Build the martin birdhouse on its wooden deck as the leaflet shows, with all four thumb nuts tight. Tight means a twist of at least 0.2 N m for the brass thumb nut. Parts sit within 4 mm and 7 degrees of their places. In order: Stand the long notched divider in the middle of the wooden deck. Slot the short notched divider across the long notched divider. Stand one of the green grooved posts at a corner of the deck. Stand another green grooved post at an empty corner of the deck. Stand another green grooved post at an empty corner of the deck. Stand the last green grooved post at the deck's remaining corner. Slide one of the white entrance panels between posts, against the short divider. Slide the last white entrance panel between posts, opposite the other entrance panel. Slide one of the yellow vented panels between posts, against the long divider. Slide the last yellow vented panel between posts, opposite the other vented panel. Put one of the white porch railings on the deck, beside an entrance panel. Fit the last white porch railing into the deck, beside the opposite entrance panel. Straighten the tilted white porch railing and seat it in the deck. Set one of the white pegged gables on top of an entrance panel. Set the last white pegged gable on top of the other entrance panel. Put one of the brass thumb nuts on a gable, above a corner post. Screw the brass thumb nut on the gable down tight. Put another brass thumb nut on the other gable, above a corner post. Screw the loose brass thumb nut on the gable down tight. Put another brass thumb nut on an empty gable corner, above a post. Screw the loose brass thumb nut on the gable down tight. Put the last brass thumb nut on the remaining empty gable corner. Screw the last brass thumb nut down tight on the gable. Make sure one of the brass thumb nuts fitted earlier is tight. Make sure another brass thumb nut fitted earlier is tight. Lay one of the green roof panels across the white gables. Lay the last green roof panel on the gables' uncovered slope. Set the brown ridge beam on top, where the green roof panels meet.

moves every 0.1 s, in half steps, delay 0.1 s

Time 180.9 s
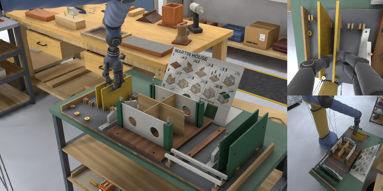C529 R452704660490599510573514433003t500486678i515512679m485512679e479558561

Rt500518491i500486493m500486493
Rt500529484i500478489m500478489
Rt500532481i500476487m500476488
Rt500531482i500475487
hold
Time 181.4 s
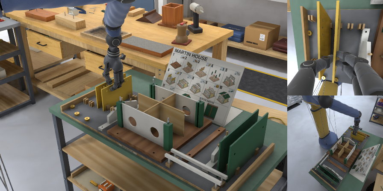C529 R452704660490599510573514433000t500488676i515511678m485511678e479558561

hold
R495494502494500492500
R495492502486500485500
R492488504481500481500
R494480506481500481500
R497456503488500487500e475460546
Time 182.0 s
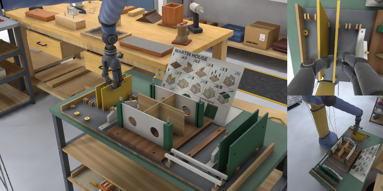C529 R451702660501600500574499432000t500489676i515511678m485511678e472554574

R501434496e492452512
R514420478
R526420458
R535422449499500502500
R539430444499500504500
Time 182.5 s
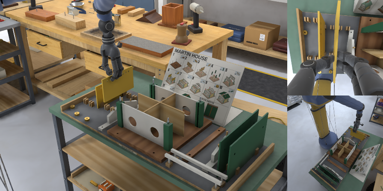C529 R456684654505600497573494432000t500489675i515511678m485511678e476539565

R542432443
R540432442499500502500
R540432440499500504500t500528484m500475488
R543432439499500504500
R543434439501500504500e512460424
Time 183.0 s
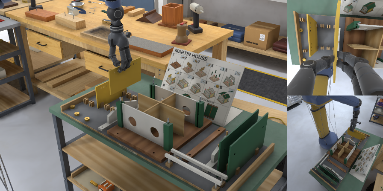C529 R468666638502600497574497432000t500489676i515511678m485511678e482527543

R543440439
R540460440499500502500
R537486445499500502500
R522514468
R505532491
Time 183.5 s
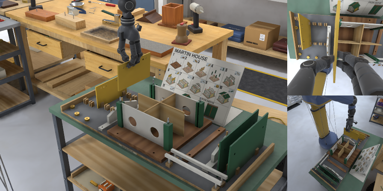C529 R480657622499600498574499432000t500489676i515511678m485511678e485522526

R497530501
R496518501
R496506501
R496500499
R496498499
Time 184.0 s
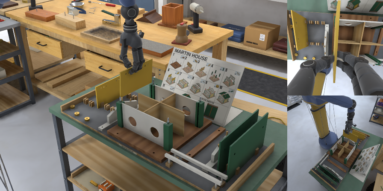C529 R480663621499600497574499432000t500489676i515511678m485511678e485525527

hold
hold
hold
hold
hold
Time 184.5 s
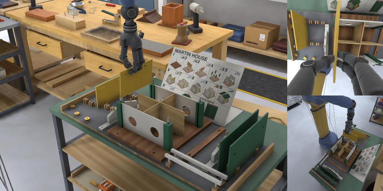C529 R480663621499600497574499432000t500489676i515511678m485511678e485526527

hold
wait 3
R497504501497500497500
R496510501494502494500
R495510502
R496506501499500497500
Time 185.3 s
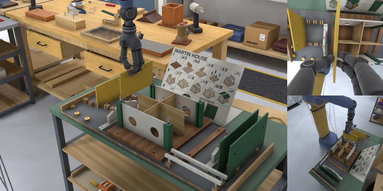C529 R480666622502600495573495432000t500489676i515511678m485511678e485526531

R498504499
R498504499
R500502500
R501500503501498498500t500528485i500474487m500475487
R501500503
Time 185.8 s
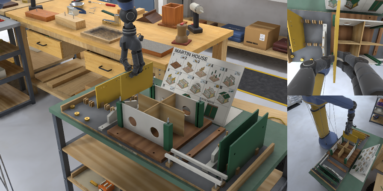C529 R480667622503600495574495432000t500489676i515511678m485511678e485527531

R497500501500498500500
R496498501500500500500
R493498502500504500500
R492498504
R494498504500504500500
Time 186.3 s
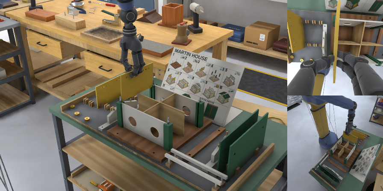C529 R480668622502600494573495432000t500489676i515511678m485511678e485528532

R497498501501500498500
R499500497
R494504494503498497500
R490506492506500496500
hold
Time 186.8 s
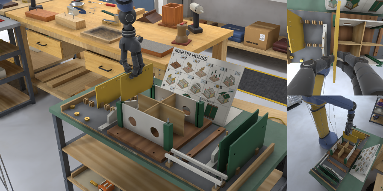C529 R480670621504600496573494432000t500489676i515511678m485511678e485529530

R496498499
Re499498504
hold
hold
hold
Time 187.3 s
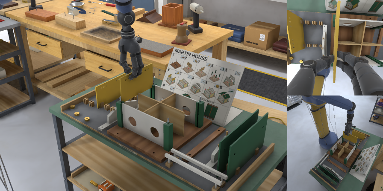C529 R479670621505600497573495432000t500489676i515511678m485511678e485528530

hold
hold
R499498497
hold
hold
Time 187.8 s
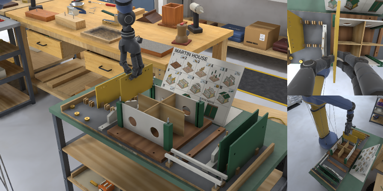C529 R480670621504600497573495432000t500489676i515511678m485511678e485528530

hold
R496508501t500527485i500473485m500474486e504520501
R496520501e507538498
R498536499501498498500e509556499
R498550499e507556505
R498562499501500498500
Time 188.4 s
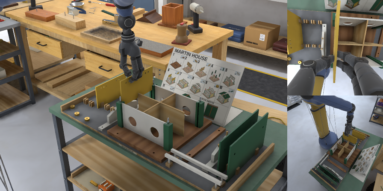C529 R480677621505600497573494432000t500489676i515511678m485511678e487537530

R496570501e505568510
R496568501e504580499
R497564497
R497548497
R497526501
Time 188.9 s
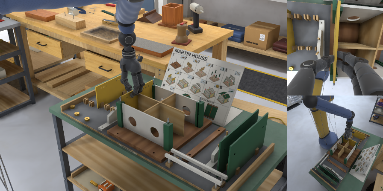C529 R480696621505600497573494432000t500489676i515510678m485511678e487552532

R496518501
R496514501
hold
R498500499
hold
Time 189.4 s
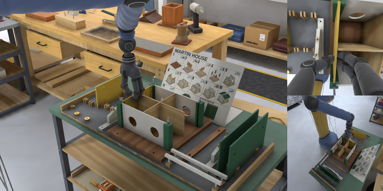C529 R480700621505600497573494432000t500489676i515511678m485511678e487555533

hold
Rt500521490i500480490m500480491
Rt500507497i500493497m500493497
Rt500499500i500501500m500501500
R498502499t500498500i500502500m500502500
Rt500497500i500503500m500503500
hold
Rt500498500
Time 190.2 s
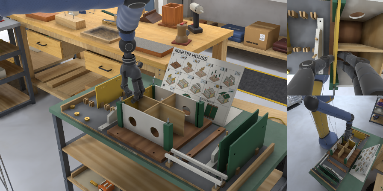C529 R480700621505600497573494432006t500485676i515514678m485514678e487555533

hold
Rt500497500i500504500m500504500
Rt500497501
Rt500497501
hold
Rt500497500i500502500m500502500
R497494501
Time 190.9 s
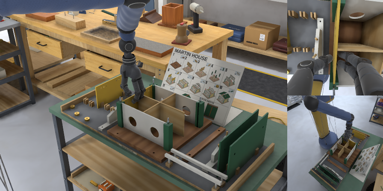C529 R480700621505600497573494432015t500481677i515518678m485519678e487555532

R497488501m500501500
R496468499
R495450502
R482438521
R467440544
